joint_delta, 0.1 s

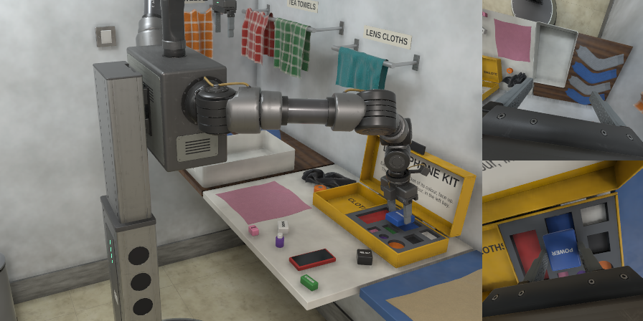R joints 93 31 -124 76 -51 2 -44, 642 -324 868, 20 1 -98, 2 -100 0, 56. L joints -7 146 17 100 -79 55 119, 398 455 1318, 0 0 -100, 0 100 0, 110. Torso joints 773. Base. Camera -403 -1389 1648, 39 83 -39, 90 -43 1

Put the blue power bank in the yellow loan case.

R482472496422510533469495 L501500500501500500500500 B500500500
